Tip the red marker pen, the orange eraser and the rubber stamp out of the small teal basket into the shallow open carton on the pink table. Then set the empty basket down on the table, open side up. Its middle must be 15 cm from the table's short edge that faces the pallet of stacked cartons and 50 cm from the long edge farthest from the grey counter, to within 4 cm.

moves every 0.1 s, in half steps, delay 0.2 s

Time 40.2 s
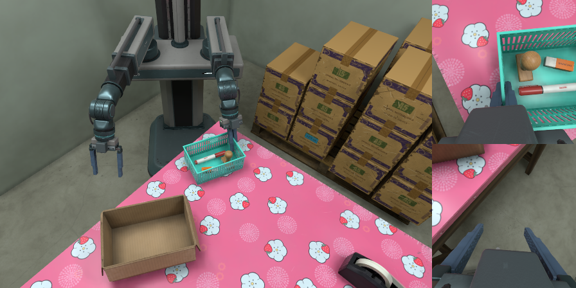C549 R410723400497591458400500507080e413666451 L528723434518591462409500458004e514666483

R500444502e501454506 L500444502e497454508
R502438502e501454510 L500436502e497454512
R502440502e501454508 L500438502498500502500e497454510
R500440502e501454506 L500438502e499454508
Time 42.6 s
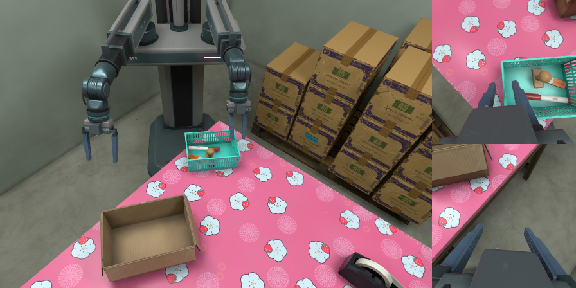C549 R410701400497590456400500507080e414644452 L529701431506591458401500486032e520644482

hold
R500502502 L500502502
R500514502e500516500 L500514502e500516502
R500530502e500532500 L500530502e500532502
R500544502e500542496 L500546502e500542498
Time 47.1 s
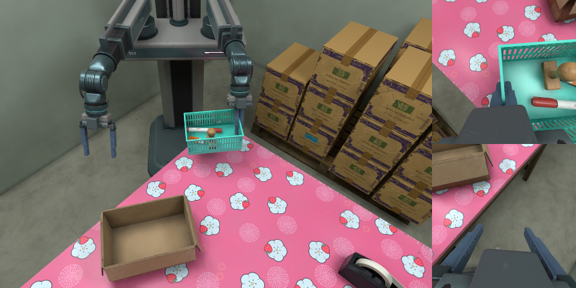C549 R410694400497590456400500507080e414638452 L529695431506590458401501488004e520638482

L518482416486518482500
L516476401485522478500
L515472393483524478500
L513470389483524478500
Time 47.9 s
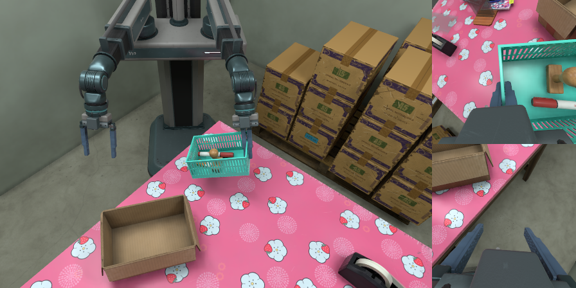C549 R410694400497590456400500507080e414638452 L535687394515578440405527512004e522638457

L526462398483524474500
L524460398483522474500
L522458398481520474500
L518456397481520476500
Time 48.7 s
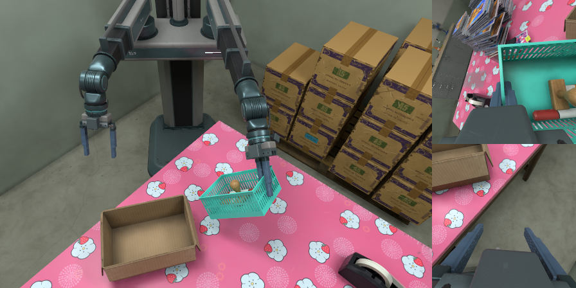C549 R410694400497590456400500507080e414638452 L543672350517554418430565528004e528638426

L457452402479516487500
L444454411479516489500
L436454416479514489500
L425454422479514489500
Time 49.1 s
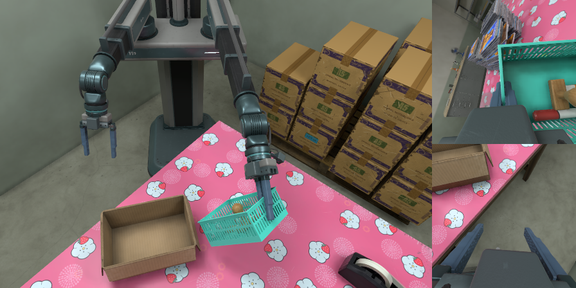C549 R410694400497590456400500507080e414638452 L537663328513540409442577526004e526638409

L418454432481516490500
L410454445481516488500
L403456456481514488500
L393458471482514486500
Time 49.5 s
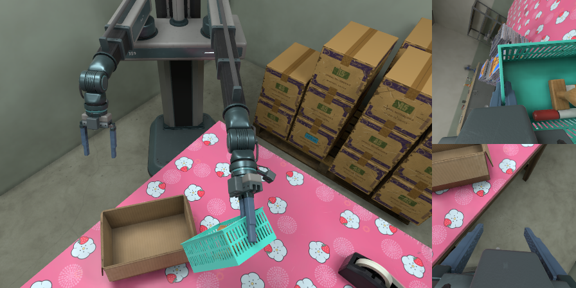C549 R410695400497590456400500507080e414638452 L520654309504524403452586519004e514638394

L391458485482516482500
L389460499482516480500
L390462511483514478500
L390464523483514476500
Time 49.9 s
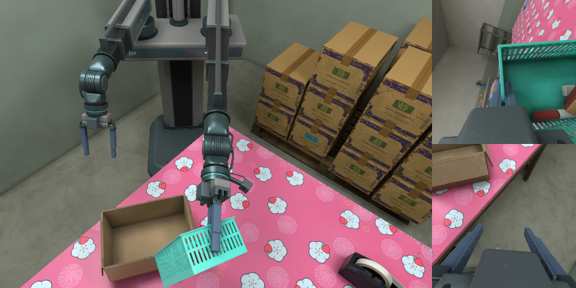C549 R410695400497590456400500507080e414638452 L501647303497513401463592513004e503638390

L391466533483512474500
L394466540481512472500
L402466543482510470500
L419468540483508472500
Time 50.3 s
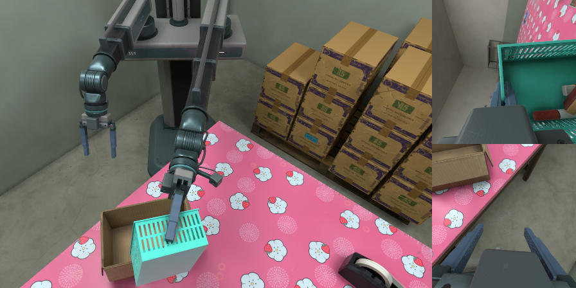C549 R410695400497590456400500507080e414638452 L478640307489503401481598505004e487638394

L433472536485506476500
L450476528486504480500
L461478523488502482500
L469480520488502484500
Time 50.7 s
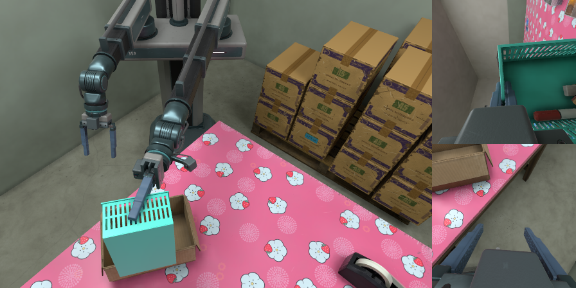C549 R410695400497590456400500507080e414638452 L461635314482494402501600494004e476638401

L473482521490502485500
L477482519490502487500
L480482516491500489500
L480482514491500489500
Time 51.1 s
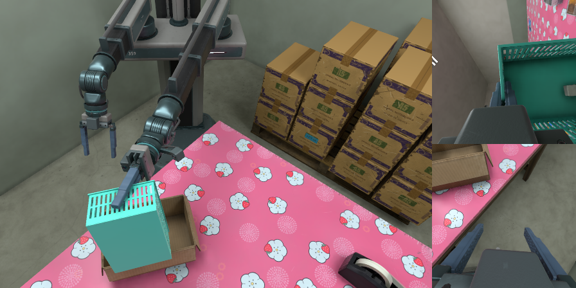C549 R410694400497590456400500507080e414638452 L454631319480489403513598486004e471638404

L482484516492500487500
L482484516490500487500
L482482516489500489500
L484482516489500491500
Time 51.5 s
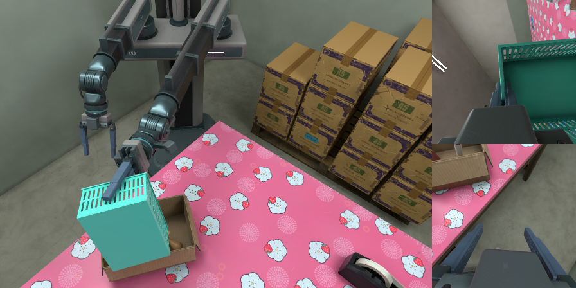C549 R410695400497590456400500507080e414638452 L449629322478485404523595480004e468638407

L484482516491500489500
L484482516489500489500
L484482516489500489500
L486480516489498491500
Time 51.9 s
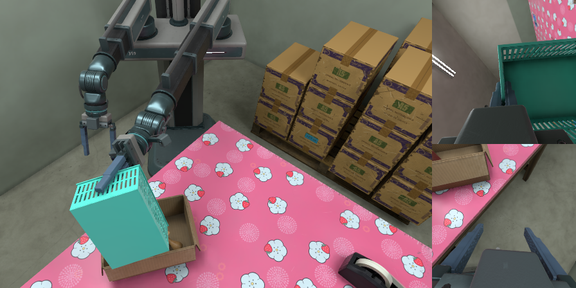C549 R410694400497590456400500507080e414638452 L446626324477481405530592474004e466638408

L486480516489498491500
L484478518489500491500
L483478520487500490500
L485478520489498493500
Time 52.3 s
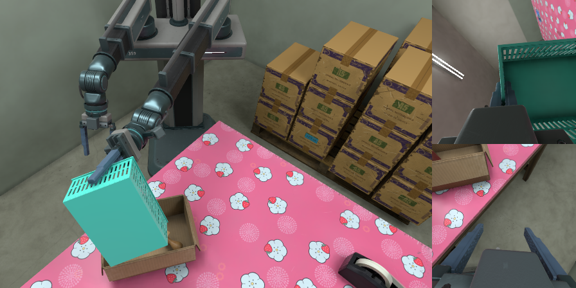C549 R410694400497590456400500507080e414638452 L442623327476475406538587467004e463638411

L488480519491498495500
L490484515492500497500
L495486511494500497500
L497490506496500498500
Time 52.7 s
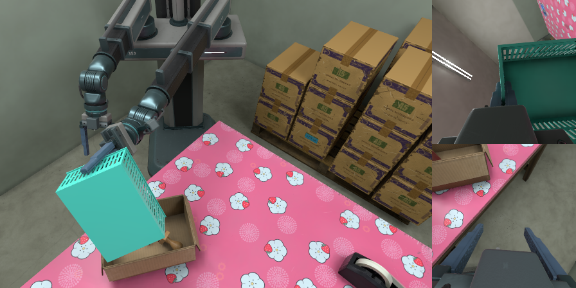C549 R410694400497590456400500507080e414638452 L439620331475470408542583462004e461638413

L500494504
hold
hold
hold
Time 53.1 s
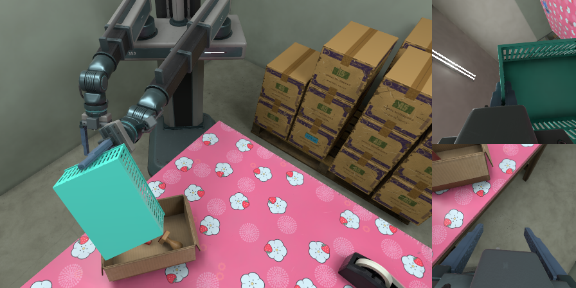C549 R410694400497590456400500507080e414638452 L438619332475468409543581460004e461638413

hold
L502494502
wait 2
L503488508494500501500
L504478517490498501500
L507468525486498502500
L508462531482498502500
L510456537479500504500
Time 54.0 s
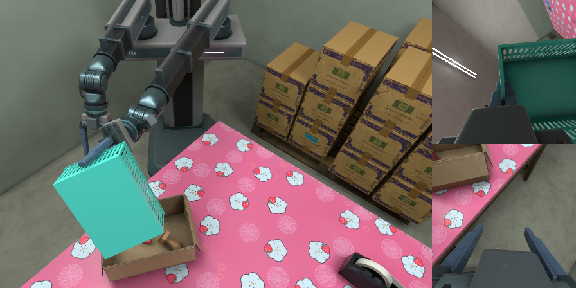C549 R410695400497590456400500507080e414638452 L439617333475466409543580458004e461638414

L509454539477500503500
L507454539477498503500
L507456539478498501500
L505456539478498501500
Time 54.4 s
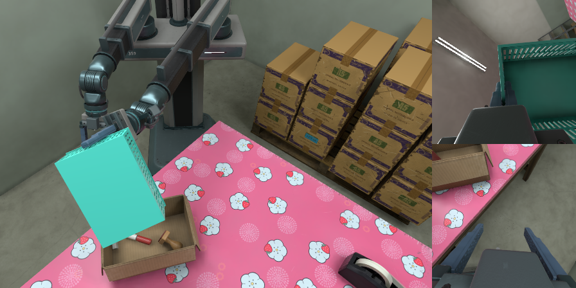C549 R410694400497590456400500507080e414638452 L440609340477454415542575448004e462638417

L506458537478498501500
L504462533480498502500
L502468531482498500500
L501474524486498500500
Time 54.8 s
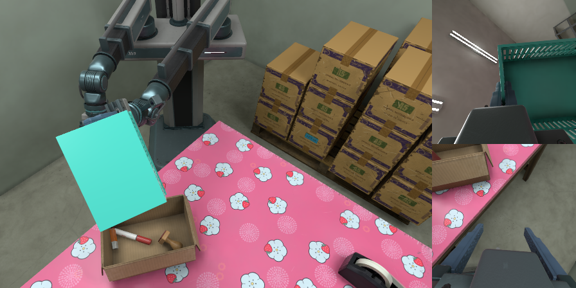C549 R410694400497590456400500507080e414638452 L441601347478441422542566438004e462638420

L502480516490500501500
L503488508494500499500
hold
hold
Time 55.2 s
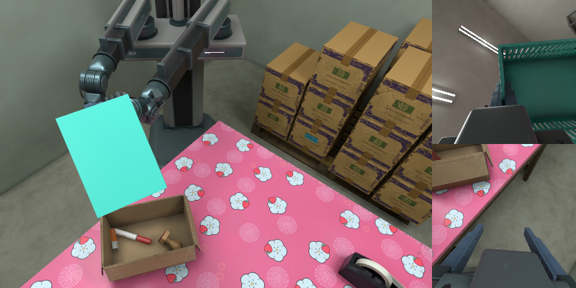C549 R410694400497590456400500507080e414638452 L441597352479433428542560432004e461638421

hold
L520502498503500504500
L541512493511500509500
L566522486519502512500
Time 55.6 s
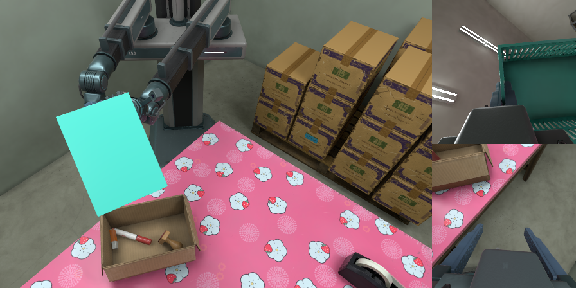C549 R410694400497590456400500507080e414638452 L442596352479433429543559432004e462638421

L583530482522502517500
L599536480526500519500
L603542480528500521500
L605546482529500524500
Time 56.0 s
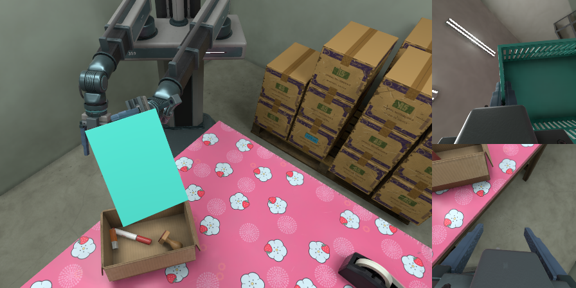C549 R410694400497590456400500507080e414638452 L456602348485442420535573441004e470638423

L603550484529500524500
L602552486529498524500
L600554488529498524500
L598556490529498524500
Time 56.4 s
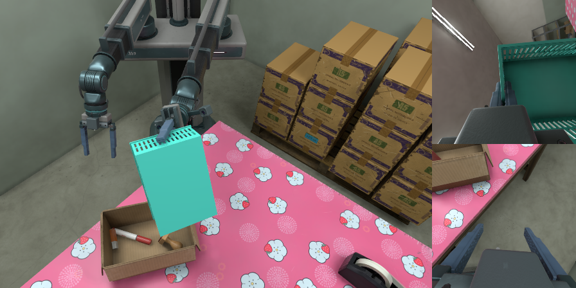C549 R410694400497590456400500507080e414638452 L478613344493459409522588458004e484638426

L598558490529498524500
L598560492529498524500
L589558495528498521500
L563542500520498517500
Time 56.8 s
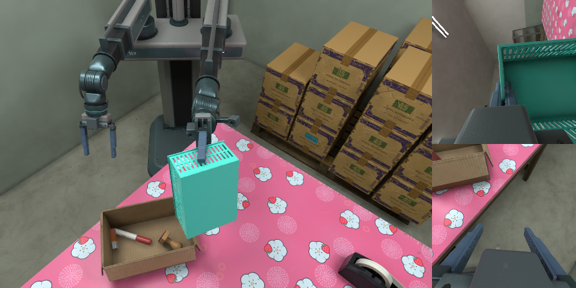C549 R410694400497590456400500507080e414638452 L498625341500479402505598479004e498638428

L534522500511498509500
L522512501505498505500
L518508502505498505500
L518508502505498505500
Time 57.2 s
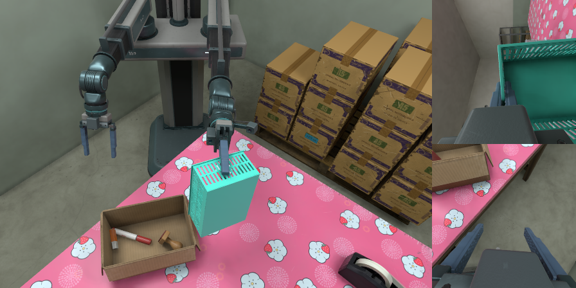C549 R410694400497590456400500507080e414638452 L510633341503492400495600492004e507638428

L516508502505500505500
L518508500505500505500
L520508502505498505500
L520510502505498505500
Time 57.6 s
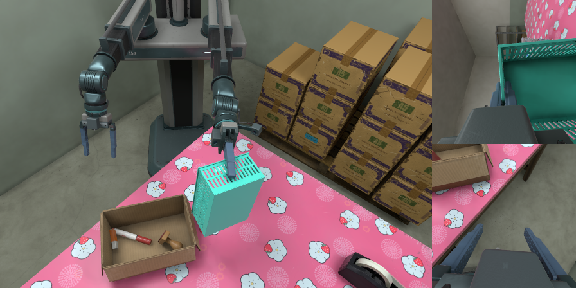C549 R410694400497590456400500507080e414638452 L513636341504496400492600496004e510638428

L518510502505498505500
L532520502511498507500
L556538501518498514500
L574554503526496521500
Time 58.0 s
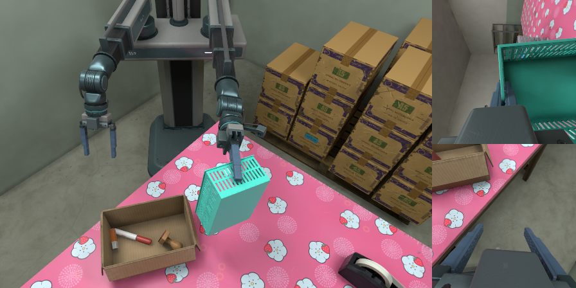C549 R410694400497590456400500507080e414638452 L517639340505501400488599500004e512638428

L582560504527496523500
L584562506529494524500
L584564508529494524500
L581564510529492524500
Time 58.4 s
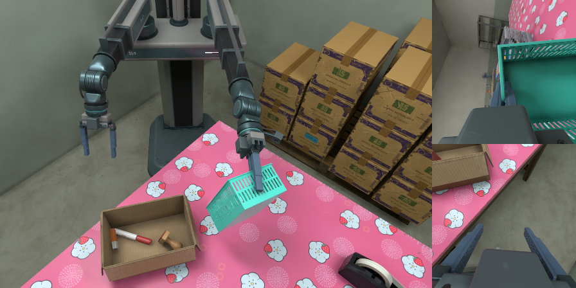C549 R410694400497590456400500507080e414638452 L533650341506519402474595517004e523638427

L579562512529492524500
L577560511529492524500
L575558513529492524500
L573556515529492524500
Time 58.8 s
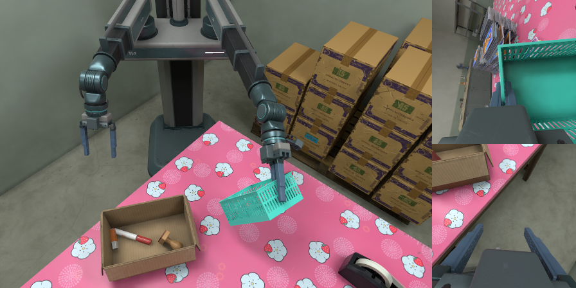C549 R410694400497590456400500507080e414638452 L550664342506541409457583534004e538638424

L572554517530492522500
L572550519530492522500
L572548521529492524500
L570544523529492524500
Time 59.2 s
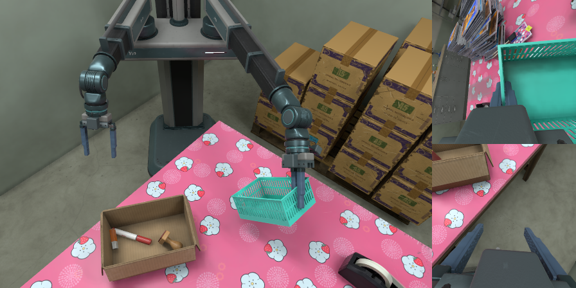C549 R410694400497590456400500507080e414638452 L565676345502560420442566548004e553638419

L570542523529492524500
L570538525531492524500
L568534524531492524500
L567530526530492522500
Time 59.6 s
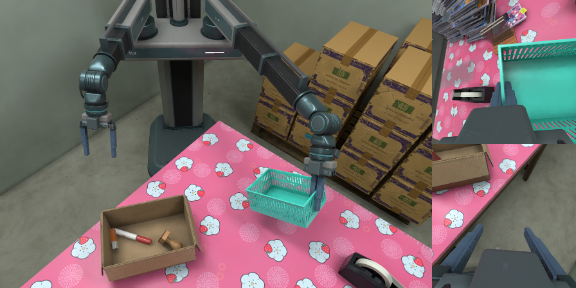C549 R410694400497590456400500507080e414638452 L582687350494577437428540556004e575638412

L567526528530494522500
L563520530530494522500
L557514527526494519500
L548508522520494517500
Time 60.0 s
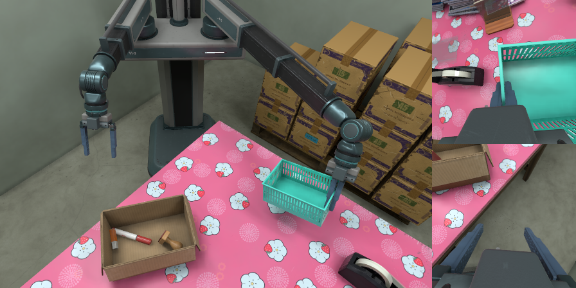C549 R411694400497590456400500507080e414638452 L596693356483587454420515558004e594638406

L534504516517496512500
L521500513511498507500
L507498507
hold
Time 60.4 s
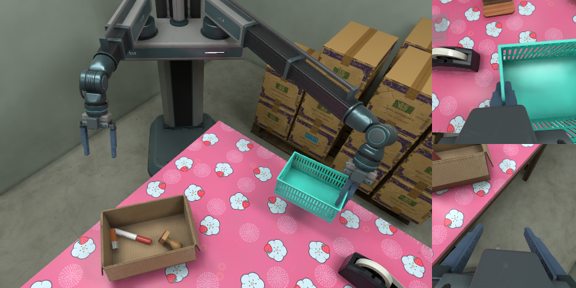C549 R411694400497590456400500507080e414638452 L604695359476590464418501557004e604638403

hold
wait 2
R500500502 L500498502
R500510502e500514500 L500508502e502514498
R498526502e500530500 L500524502e502530498
